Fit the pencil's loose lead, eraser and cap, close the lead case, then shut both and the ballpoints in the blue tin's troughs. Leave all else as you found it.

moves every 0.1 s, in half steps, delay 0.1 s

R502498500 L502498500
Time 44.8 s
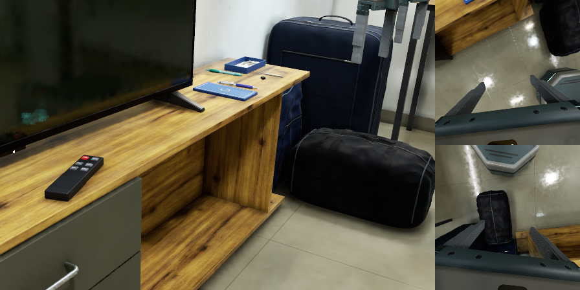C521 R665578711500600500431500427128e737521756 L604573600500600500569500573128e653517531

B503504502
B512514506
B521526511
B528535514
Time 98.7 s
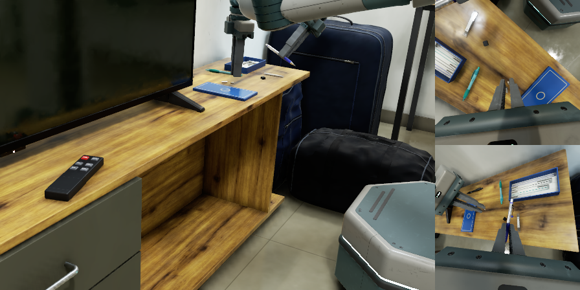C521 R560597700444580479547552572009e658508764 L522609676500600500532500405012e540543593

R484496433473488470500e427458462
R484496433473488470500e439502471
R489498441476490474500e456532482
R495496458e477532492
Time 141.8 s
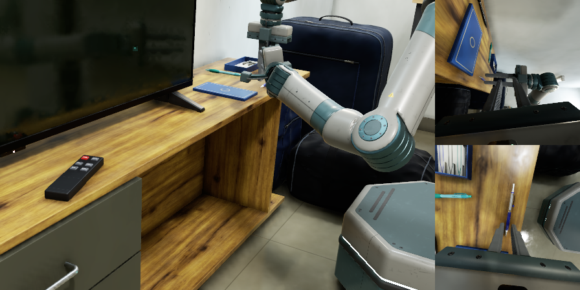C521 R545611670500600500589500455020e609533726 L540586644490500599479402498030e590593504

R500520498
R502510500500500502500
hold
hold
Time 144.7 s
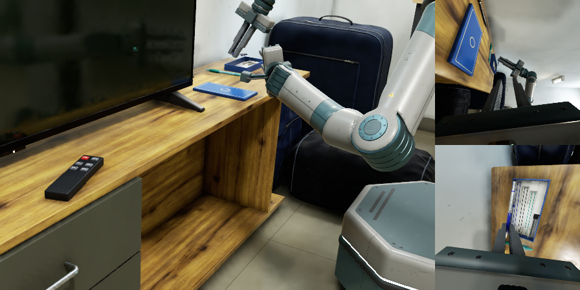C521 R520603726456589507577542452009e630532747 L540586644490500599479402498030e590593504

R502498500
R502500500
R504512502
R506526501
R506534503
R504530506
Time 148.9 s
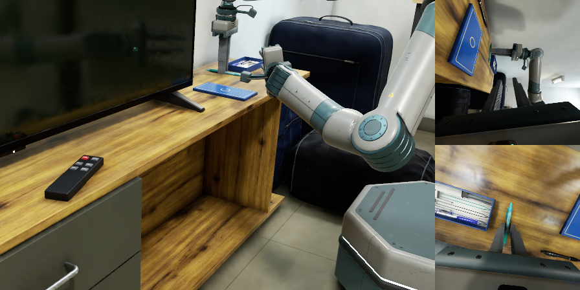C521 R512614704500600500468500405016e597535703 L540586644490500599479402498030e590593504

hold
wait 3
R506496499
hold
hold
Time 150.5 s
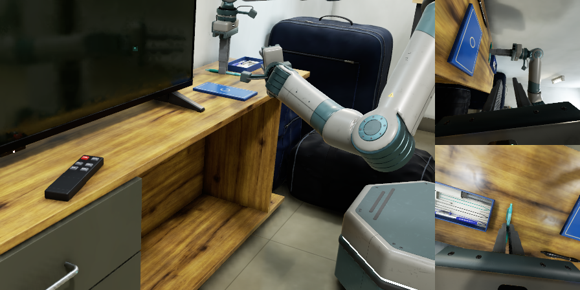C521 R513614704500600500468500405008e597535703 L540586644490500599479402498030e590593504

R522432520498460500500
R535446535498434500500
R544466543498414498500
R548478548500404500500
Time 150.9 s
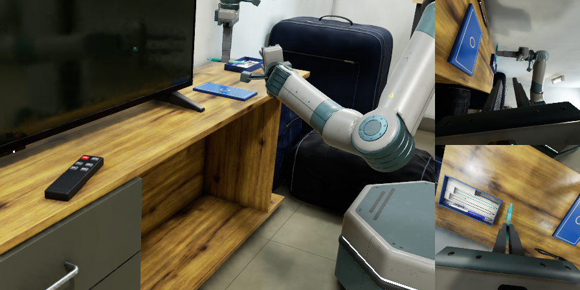C521 R515604706499600500485500401008e600530712 L540586644490500599479402498030e590593504

R550486550500398500500e538492567
R550490550500396500500
R550490550500396500500
R550494550500398498500
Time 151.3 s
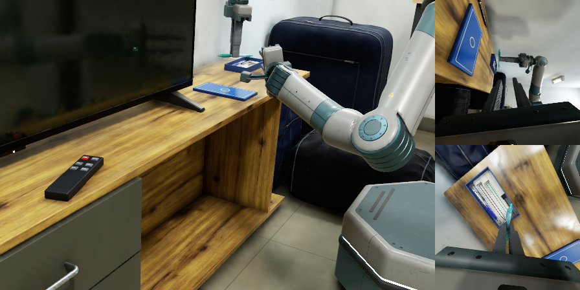C521 R522601714499600500541500409008e608529724 L540586644490500599479402498030e590593504

R551496552500402500500
R548510550500418500500
R544528544498448500500
R535532533498474498500
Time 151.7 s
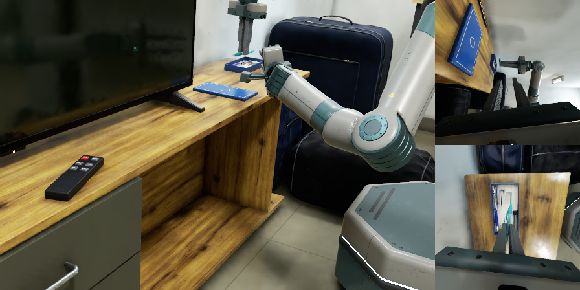C521 R530601723499600500583501444008e615529734 L540586644490500599479402498030e590593504

R522524520
R511510509
hold
R502498500502500502500
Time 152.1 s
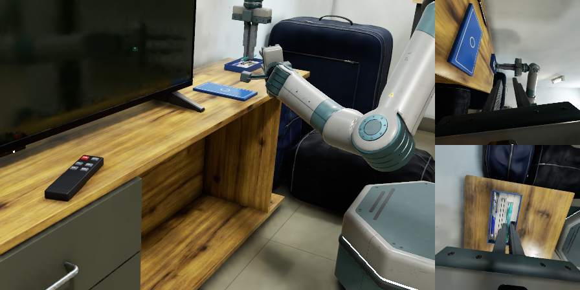C521 R535606727500600499589499454008e619532737 L540586644490500599479402498030e590593504

hold
hold
hold
R500514500e491502493
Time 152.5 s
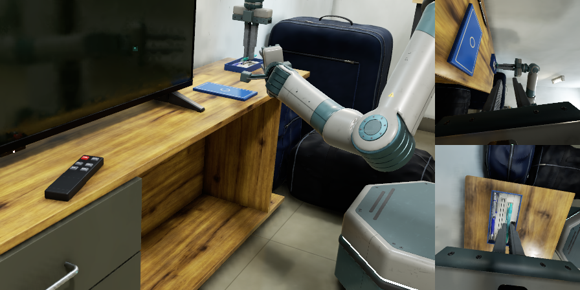C521 R535606727500600500589500454008e619532738 L540586644490500599479402498030e590593504

R500528500
R500534500
R500530500
R500518500
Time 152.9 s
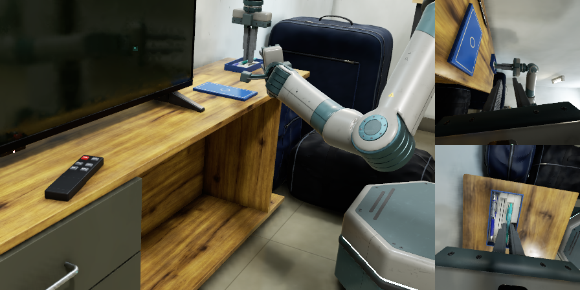C521 R534609727500600500589500454008e619533737 L540586644490500599479402498030e590593504

R500508500
hold
hold
hold
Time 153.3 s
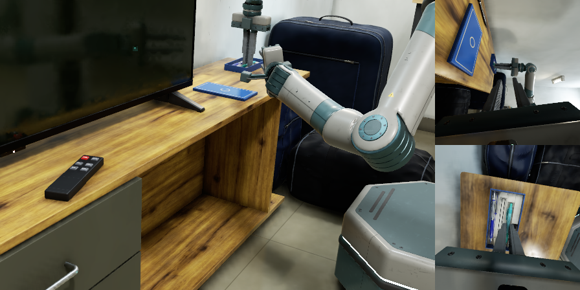C521 R534612727500600500589500454008e619534736 L540586644490500599479402498030e590593504

hold
hold
hold
R500498500
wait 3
R502498500500500500510
R502498500500500500507
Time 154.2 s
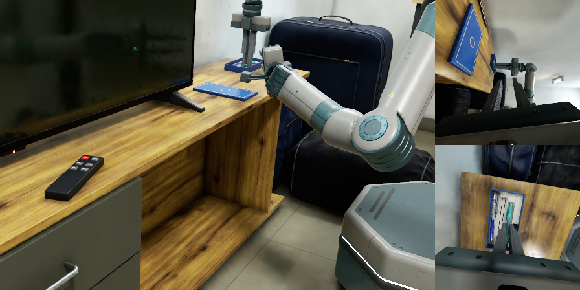C521 R534612727500600500589500454008e618534736 L540586644490500599479402498030e590593504

hold
hold
R502494500
R502478500
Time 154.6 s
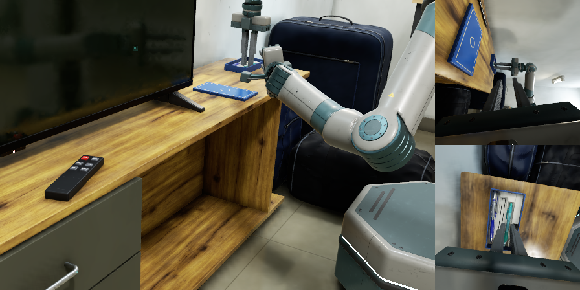C521 R534612727500600500589500454015e618534736 L540586644490500599479402498030e590593504

R504460500
R516438495
R525428488
R533432485
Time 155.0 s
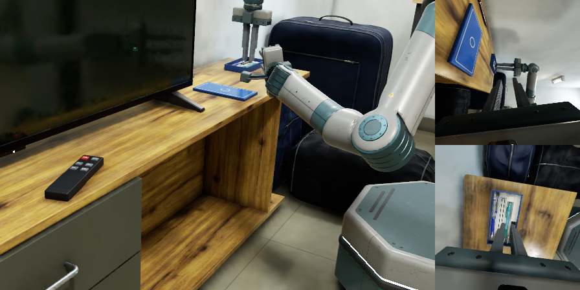C521 R535605727499600500589500454015e619532737 L540586644490500599479402498030e590593504

R531448485
R523466488
hold
hold
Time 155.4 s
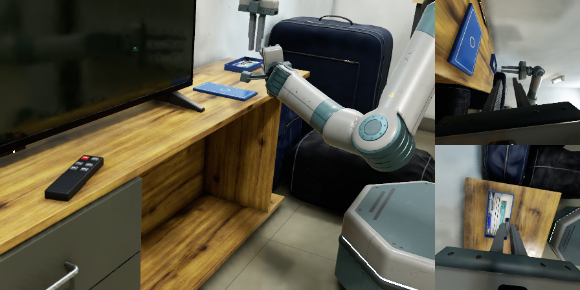C521 R539597724499600500589501454015e623528742 L540586644490500599479402498030e590593504

hold
R502498500
hold
B501500504
B505501516
B509501532
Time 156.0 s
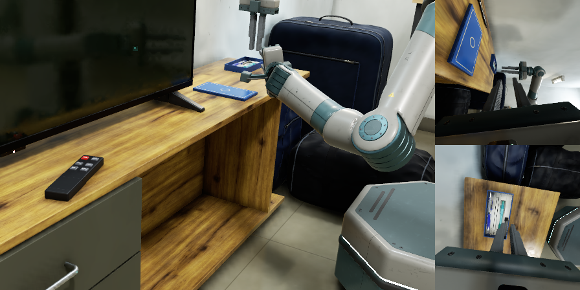C521 R539597724500600500589500454015e622527742 L540586644489500599479402498030e590593504

B513502547
B517503558
B519504564
B519504566
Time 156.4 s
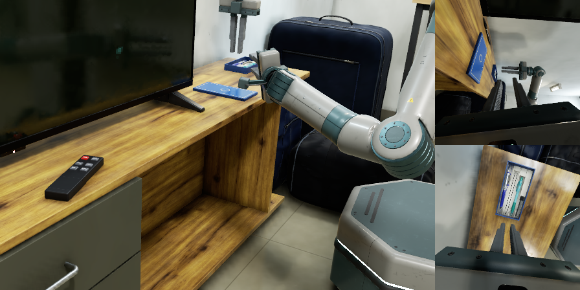C521 R519597706500600500594500466015e599527735 L531586627476500597480402495030e599593495

R502498500500500500500 B518503564
B516503557
B513502545
B509502530
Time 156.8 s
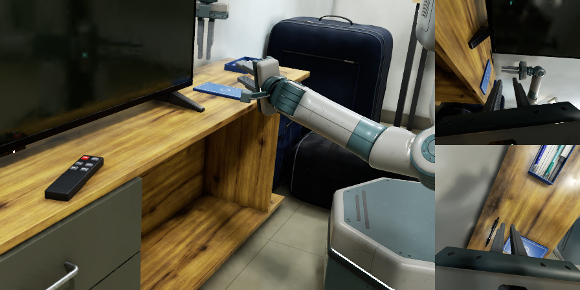C521 R494597675500600500599500485015e568527719 L521586600459500591481402492030e613593483

B504501514
hold
hold
R502498502
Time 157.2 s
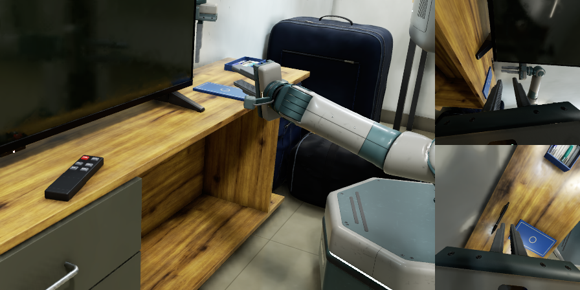C521 R488597665500600500600500490015e559527713 L519586592454500589481402490030e618593480

hold
hold
hold
R492510501500512500500
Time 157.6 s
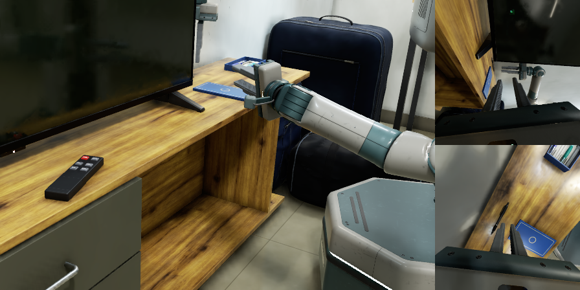C521 R489597666500600500600500490015e559527713 L519586592453500589481402490030e618593480

R482524500500524500500
R472538498500538500500
R466546499500546500500
R466544497500546502500
